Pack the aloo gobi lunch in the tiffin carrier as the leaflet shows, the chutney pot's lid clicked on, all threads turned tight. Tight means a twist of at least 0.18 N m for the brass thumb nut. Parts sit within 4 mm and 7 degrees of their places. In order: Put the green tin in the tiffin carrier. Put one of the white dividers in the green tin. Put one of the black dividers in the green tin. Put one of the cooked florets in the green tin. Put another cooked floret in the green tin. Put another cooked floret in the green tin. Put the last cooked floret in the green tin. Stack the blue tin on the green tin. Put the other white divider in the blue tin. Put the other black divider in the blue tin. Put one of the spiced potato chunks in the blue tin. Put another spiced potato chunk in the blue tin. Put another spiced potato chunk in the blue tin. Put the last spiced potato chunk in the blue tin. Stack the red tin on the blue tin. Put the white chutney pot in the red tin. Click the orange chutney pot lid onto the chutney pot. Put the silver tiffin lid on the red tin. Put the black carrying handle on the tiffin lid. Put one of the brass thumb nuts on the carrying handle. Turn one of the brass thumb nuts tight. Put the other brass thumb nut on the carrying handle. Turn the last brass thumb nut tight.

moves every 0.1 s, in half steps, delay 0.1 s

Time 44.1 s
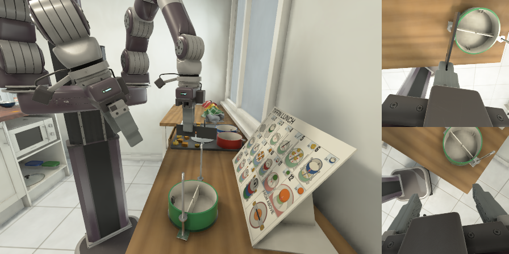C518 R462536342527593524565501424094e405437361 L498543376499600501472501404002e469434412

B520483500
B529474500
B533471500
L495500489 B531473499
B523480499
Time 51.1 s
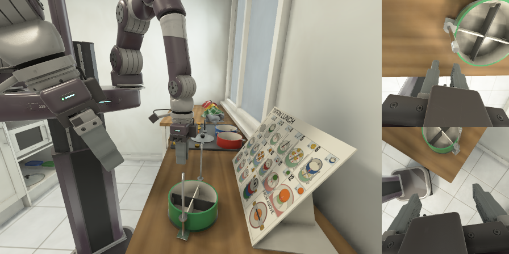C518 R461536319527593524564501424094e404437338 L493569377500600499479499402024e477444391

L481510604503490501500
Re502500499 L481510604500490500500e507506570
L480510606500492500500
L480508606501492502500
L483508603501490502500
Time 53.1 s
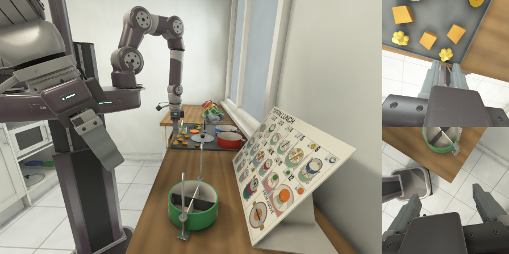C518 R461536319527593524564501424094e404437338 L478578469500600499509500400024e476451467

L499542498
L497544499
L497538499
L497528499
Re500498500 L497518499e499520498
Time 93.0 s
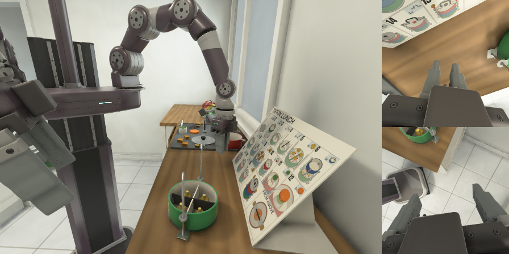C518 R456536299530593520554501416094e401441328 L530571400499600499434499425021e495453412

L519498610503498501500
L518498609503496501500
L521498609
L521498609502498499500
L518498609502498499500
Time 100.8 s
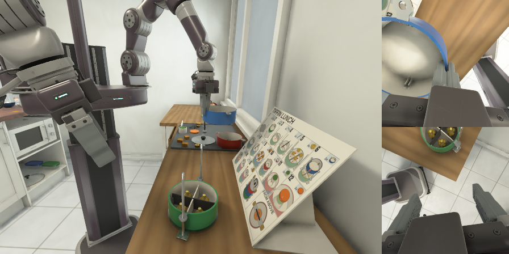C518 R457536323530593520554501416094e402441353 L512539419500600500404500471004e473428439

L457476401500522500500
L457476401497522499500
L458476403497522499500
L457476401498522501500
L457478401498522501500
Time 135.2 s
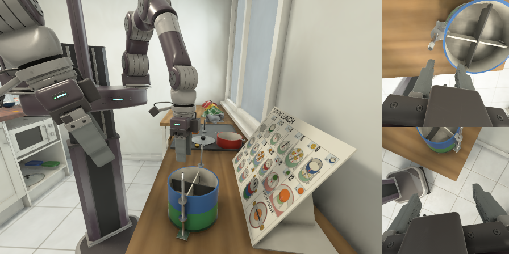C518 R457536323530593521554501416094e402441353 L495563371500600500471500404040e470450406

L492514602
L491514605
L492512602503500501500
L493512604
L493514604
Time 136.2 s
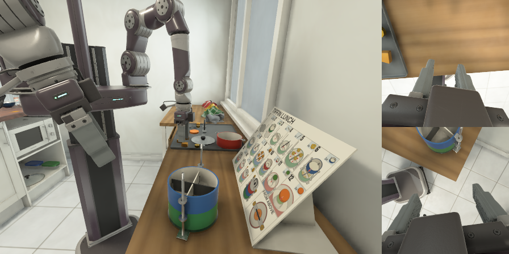C518 R457536323530593520554501416094e402441353 L491571427500600499470499405040e478445434

L493514604e519512574
L495514603501500502500e513514580
L498512603
L499514598
L499518588
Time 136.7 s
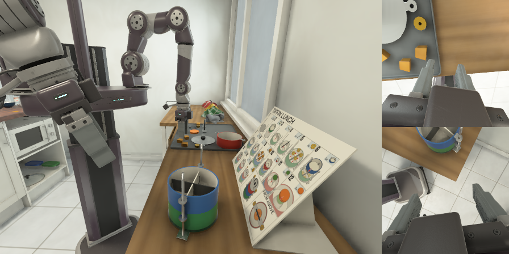C518 R457536323530593520554501416094e402441353 L489575455500600499469499405040e484448455

L500522560
L501524530
L502514511
L501502504
hold
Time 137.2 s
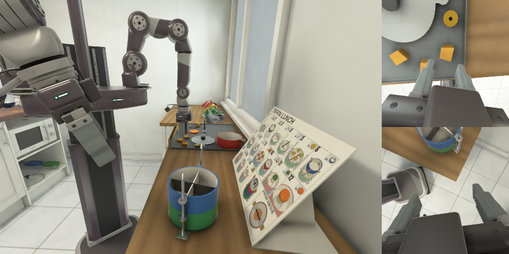C518 R457536323530593520554501416094e402441353 L489582468499600499469499405040e482455466

hold
L498520501
L499542498
L497544499
L497536499
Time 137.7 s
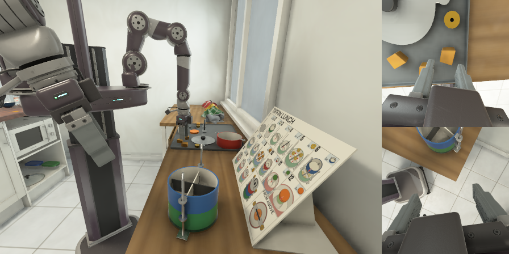C518 R457536323530593520554501416094e402441353 L489586468500600500469500405040e481460466

L497526499
L497518499
L498508501
L498500501500500500484
L498498501
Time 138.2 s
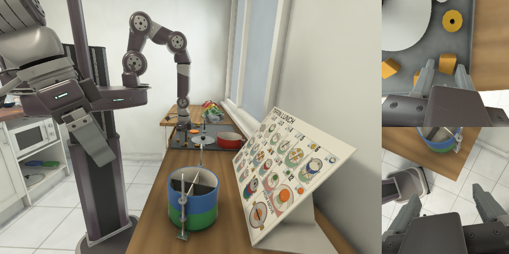C518 R457536323530593520554501416094e402441353 L489594468500600500469500405040e481467466

hold
hold
L497494499
L499466491499504498497
L500438478499508498500
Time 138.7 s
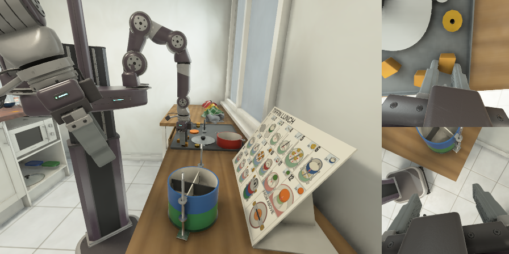C518 R457536323530593520554501416094e402441353 L489592468500600500469500405026e481466466

L500434450500518500500
L501444420500530500500
L501456402500538500500
L501468395498538501500
L501474395498540501500
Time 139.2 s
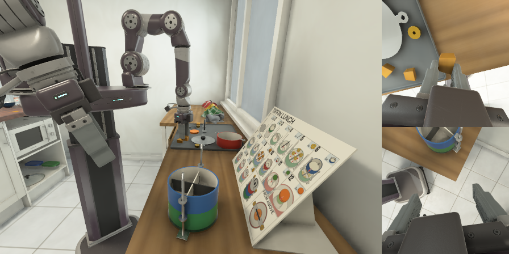C518 R457536323530593520554501416094e402441353 L491577449500600501447501415026e479451452

L500478396498540501500
L500476396497540499500
Re499502498 L499478399497538499500e531476404
Re500504500 L496484423497530499500e531482421
L496492447498522501500
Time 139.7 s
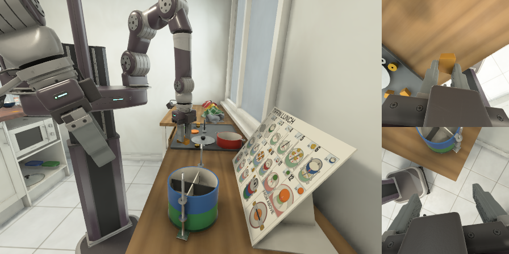C518 R457536323530593520554501416094e402441353 L492570421500600501420500440026e482444428

L497494461498516501500
L497492463497516499500
L498490458497516499500
L498484433500524500500
L501476405500534500500
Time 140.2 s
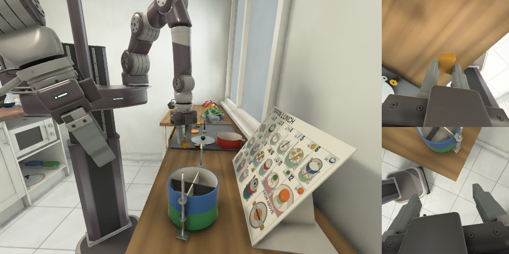C518 R457536323530593520554501416094e402441353 L493568408500600500411500454026e482442418

L502472397498538501500
L503474394498540501500
L505476393497542499500
L503480394497540499500
L500484393498540501500
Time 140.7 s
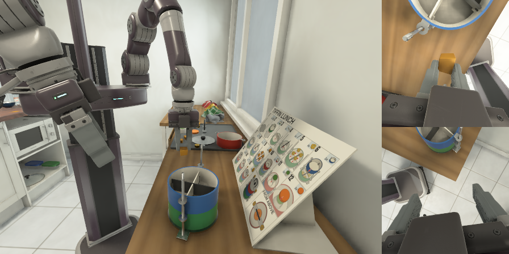C518 R457536323530593520554501416094e402441353 L494561380500600500401500490026e473442407

L500490393500540500500
L501498395499538498500
L500504401497538499500
L499516431497526499500
L498526465497514499500
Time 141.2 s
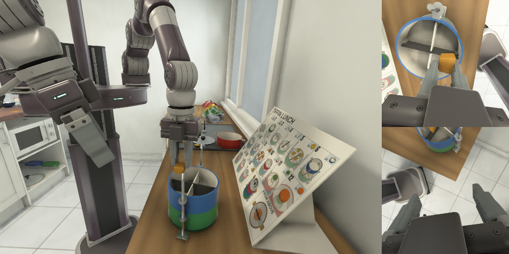C518 R457536323530593520554501416094e402441353 L494561352500600501403499525026e469453395

L499518488
L500506500
hold
hold
L501514502
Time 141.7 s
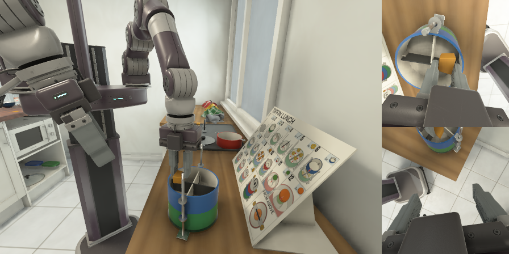C518 R457536323530593520554501416094e402441353 L494565349500600500404500529026e469458392

L499532503500498500500
L499542503
L499542503
L499536503
L498528501
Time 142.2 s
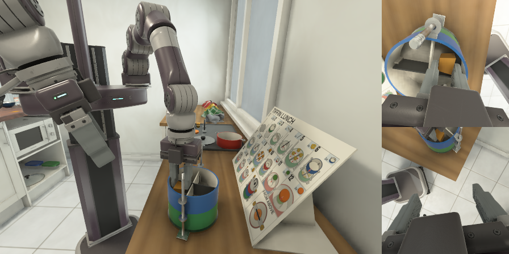C518 R457536323530593520554501416094e402441353 L494575349500600501404499528026e471464390

L498520501
L498516504
hold
hold
hold
L498500501500500500503
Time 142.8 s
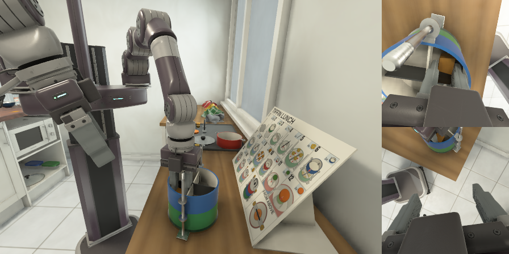C518 R457536323530593520554501416094e402441353 L494579349500600500404500528026e471469389

hold
L498484501
L498456501
L499432506
L500418510500498500500
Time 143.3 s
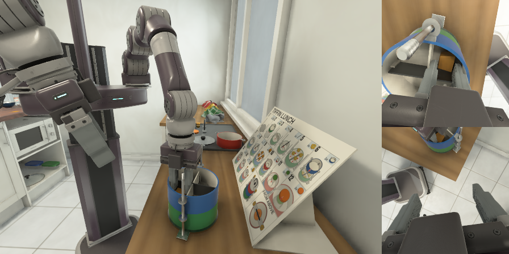C518 R457536323530593520554501416094e402441353 L494575349500600500404500528029e471466390

L499420530500490500500
L495432561500480500500
L492458588501472502511
L492490602501466502500
L493510611501464502500
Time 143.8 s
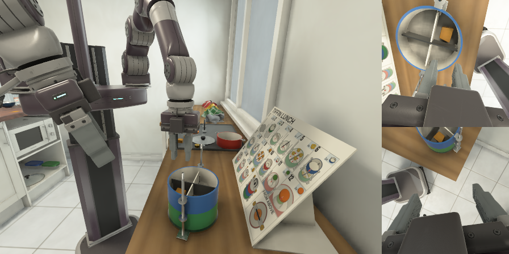C518 R457536323530593521554501416094e402441353 L494557361500600499401500515039e469446400

L492520609503464501500
L491522608503464501500
L490522610503464501500
L492520609502466499500
L492522609500464500500
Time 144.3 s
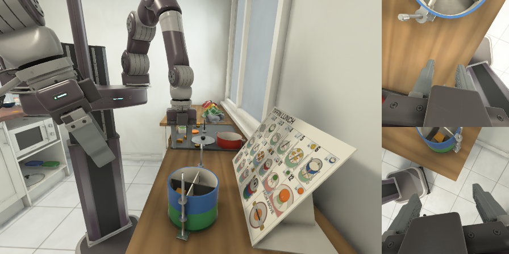C518 R457536323530593520554501416094e402441353 L492562390500600500402500481040e473440411

L492522609501464502500
Re502504499 L492522609503464501500e544508540
Re502506499 L491522608502464499500e552512542
L489522609500464500500
L489522609500464500500
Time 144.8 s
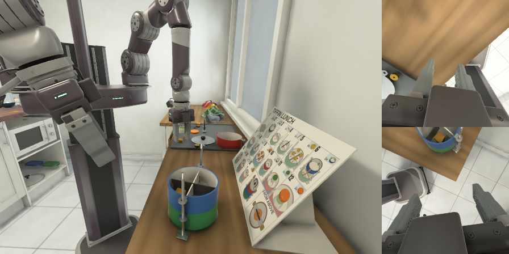C518 R457536323530593520554501416094e402441353 L490568419500600500414500449040e484441423

L490522610502464499500
L491522608502464499500
L491522608503464501500
L491522608503464501500
L491522608504464499500
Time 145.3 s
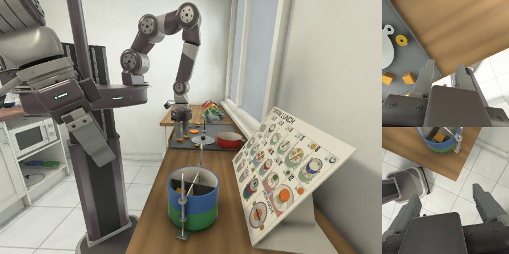C518 R457536323530593520554501416094e402441353 L488575448500600499436499423040e497448448

L490522606504464499500
L490520603502466499500
L491516586502472499500
L494512562504480499500
L496506537503488501500
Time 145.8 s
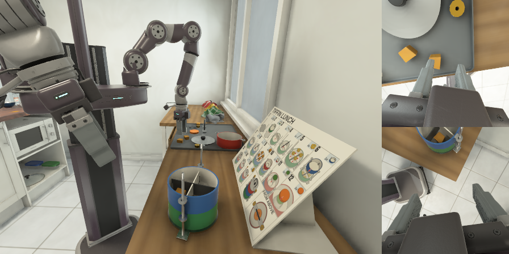C518 R457536323530593520554501416094e402441353 L486580475500600498462499407040e496454480

hold
L498500504
hold
hold
hold
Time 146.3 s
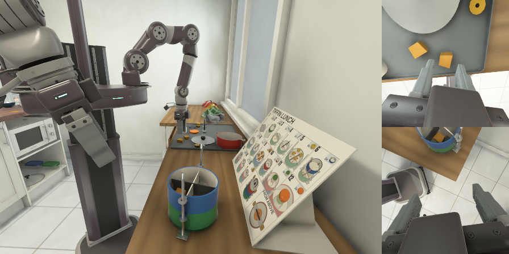C518 R457536323530593520554501416094e402441353 L486582480500600499467499405040e495455484

hold
L496498498
hold
hold
hold
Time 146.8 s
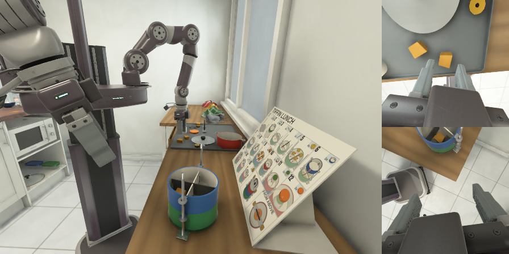C518 R457536323530593520554501416094e402441353 L486582480500600500467500405040e495455484

L496520501
L496542501
L498544501
L498536501502498499500
L497526499
